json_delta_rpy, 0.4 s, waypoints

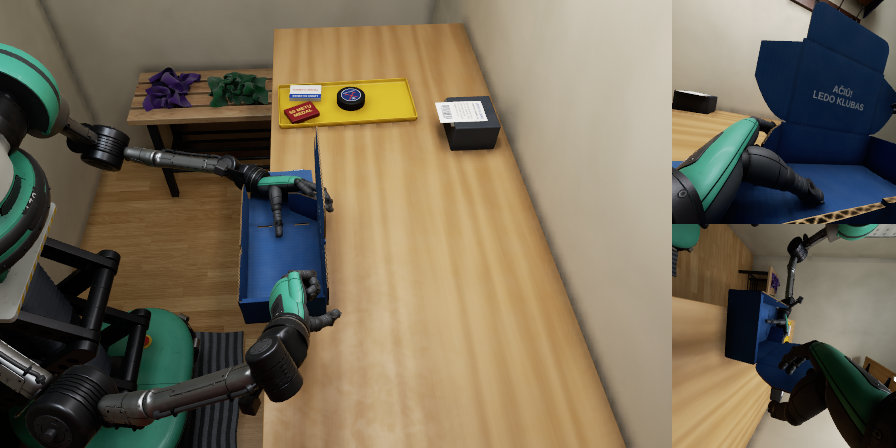R 634 -197 1019, 66 46 -59, -57 82 1, 49, tips 14 15 124, 24 79 125, 6 79 125, -10 40 66, -21 39 60. L 604 87 885, 41 -81 -41, -84 -18 -50, 96, tips 38 10 122, 24 -107 124, 6 -106 125, -10 -40 66, -22 -39 60. Base. Camera 635 -650 1775, 3 63 -78, 100 -5 0

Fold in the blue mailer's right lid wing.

{"right": {"position": {"x": 10.1, "y": 34.0, "z": 0.2}, "rotation": {"roll": 2.1, "pitch": -4.0, "yaw": 7.0}, "grip": 0.68, "thumb": {"thumb_x": 0.4, "thumb_y": -8.9, "thumb_z": -0.1}, "index": {"index_x": 0.0, "index_y": 7.3, "index_z": 0.0}, "middle": {"middle_x": 0.0, "middle_y": 8.9, "middle_z": 0.0}, "ring": {"ring_x": -0.1, "ring_y": 0.2, "ring_z": -0.5}, "little": {"little_x": 0.3, "little_y": 0.3, "little_z": 0.0}}, "left": {"position": {"x": -0.4, "y": -2.7, "z": -8.1}, "rotation": {"roll": 1.9, "pitch": -1.4, "yaw": -0.4}, "thumb": {"thumb_x": -25.1, "thumb_y": 6.0, "thumb_z": -2.0}, "index": {"index_x": 2.1, "index_y": -3.5, "index_z": -2.0}, "ring": {"ring_x": -0.1, "ring_y": -0.1, "ring_z": 0.0}, "little": {"little_x": -0.3, "little_y": 0.5, "little_z": 0.0}}, "base": {"forward": 0.1, "left": 0.0, "turn_left": 0.0}}
